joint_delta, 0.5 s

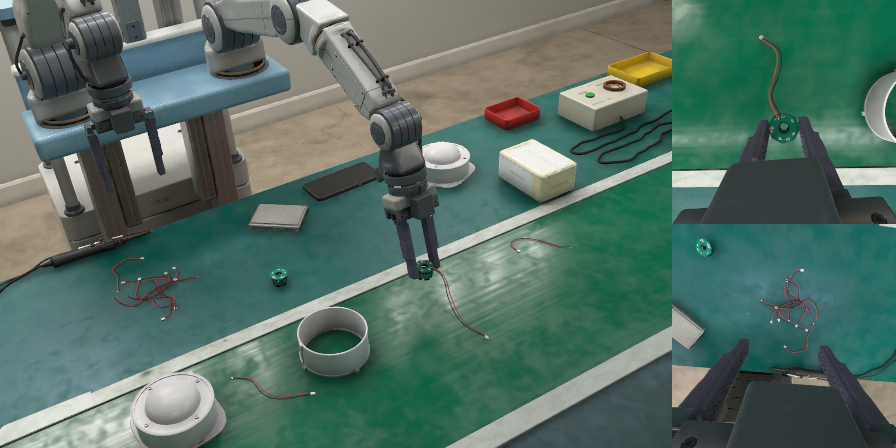R joints -7 10 124 0 46 7, 606 -144 237, 0 0 -100, 0 -100 0, 80. L joints 3 67 52 0 45 0, 930 223 84, 26 2 -96, 6 -100 0, 33. Torso joints 689. Camera 1731 -317 833, -75 36 -56, 48 87 -8

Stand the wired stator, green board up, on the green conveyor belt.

R500500500500501500500 L497622369500500499490
